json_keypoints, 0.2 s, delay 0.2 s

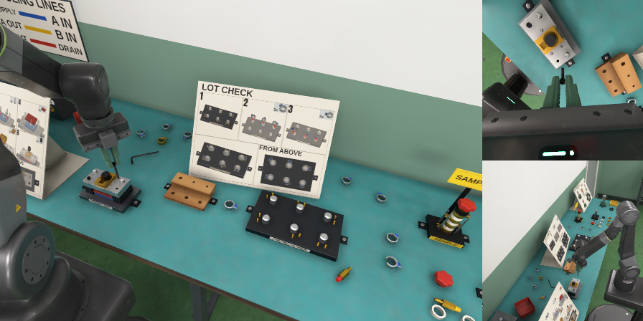R 387 69 168, 0 -1 -100, 86 -51 1, 8. Base. Camera -40 -415 716, 70 23 -68, 36 -93 5
{"arm": {"points": [386.1, 69.7, 287.6, 374.5, 76.3, 167.5, 398.9, 61.7, 167.7]}, "base": [0.0, 0.0, 0.000]}

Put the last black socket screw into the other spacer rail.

{"arm": {"points": [380.6, 79.1, 269.3, 371.2, 84.1, 149.3, 389.3, 74.5, 149.2]}, "base": [0.0, -0.1, 0.000]}
